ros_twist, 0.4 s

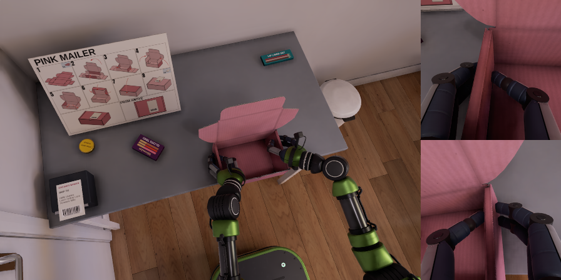R 614 -114 809, 73 10 -67, -2 -99 -17, 12, tips 0 -15 142, 12 13 144, -12 15 144. L 614 104 789, 82 10 -57, 3 -99 -14, 3, tips 0 7 141, 12 -14 147, -12 -12 146. Base. Camera 348 258 1770, 32 -14 -94, -28 -96 5

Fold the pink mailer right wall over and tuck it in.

right_twist: {linear: {x: 0.000, y: -0.001, z: 0.002}, angular: {x: 0.08, y: 0.00, z: 0.00}}
right_gripper: {position: 0.000}
right_thumb: {thumb_x: 0.000, thumb_y: 0.000, thumb_z: 0.000}
right_index: {index_x: 0.000, index_y: 0.000, index_z: 0.000}
right_middle: {middle_x: 0.000, middle_y: 0.000, middle_z: 0.000}
left_twist: {linear: {x: 0.000, y: 0.000, z: 0.000}, angular: {x: 0.00, y: 0.00, z: 0.00}}
left_gripper: {position: 0.000}
left_thumb: {thumb_x: 0.000, thumb_y: 0.000, thumb_z: 0.000}
left_index: {index_x: 0.000, index_y: 0.000, index_z: 0.000}
left_middle: {middle_x: 0.000, middle_y: 0.000, middle_z: 0.000}
cmd_vel: {linear: {x: 0.000, y: 0.000}, angular: {z: 0.000}}
